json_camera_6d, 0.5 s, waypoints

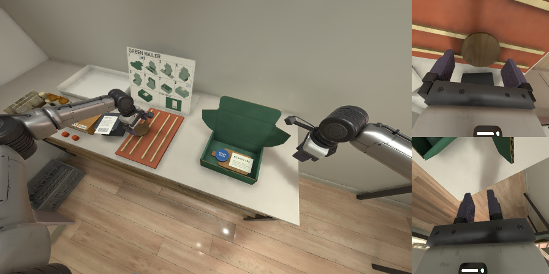R 343 59 492, 0 53 85, 63 -66 41, 28. L -355 -63 720, 0 53 85, -32 81 -50, 94. Base. Head 18 58. Camera 1470, 0 -53 -85
{"right": {"position": [0.343, 0.059, 0.492], "rotation": [-0.780, -0.533, 0.329, 0.626, -0.661, 0.413], "gripper": 0.028}, "left": {"position": [-0.355, -0.063, 0.720], "rotation": [0.949, 0.268, -0.166, -0.315, 0.807, -0.500], "gripper": 0.094}, "base": [0.000, 0.000, 0.000], "head": [0.315, 1.012]}

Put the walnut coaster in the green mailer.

{"right": {"position": [0.343, 0.059, 0.492], "rotation": [-0.780, -0.533, 0.329, 0.626, -0.661, 0.414], "gripper": 0.028}, "left": {"position": [-0.355, -0.046, 0.748], "rotation": [0.949, 0.267, -0.166, -0.315, 0.807, -0.500], "gripper": 0.094}, "base": [0.000, 0.000, 0.000], "head": [0.315, 1.012]}
